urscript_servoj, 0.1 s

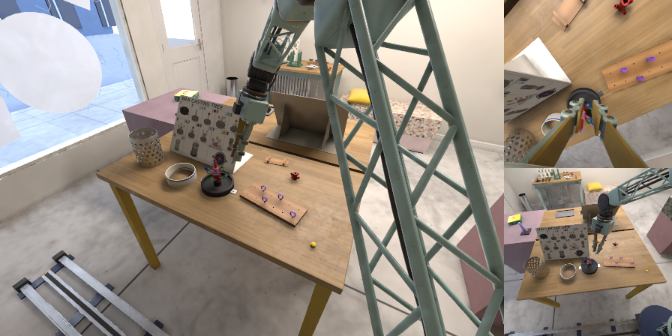R joints -13 39 85 20 59 71, 832 287 156, -11 28 -95, -94 -35 0, 21. Torso joints 56. Base. Camera 67 211 651, 80 1 -59, 2 -100 0
servoj([-0.2252, 0.6867, 1.4865, 0.3547, 1.0384, 1.2411])
rq_move(225)
set_torso([0.056])
set_base([0.000, 0.000, 0.0000])

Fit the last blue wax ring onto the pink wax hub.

servoj([-0.2158, 0.7091, 1.4833, 0.4550, 1.0429, 1.2271])
rq_move(255)
set_base([0.000, 0.000, -0.0001])
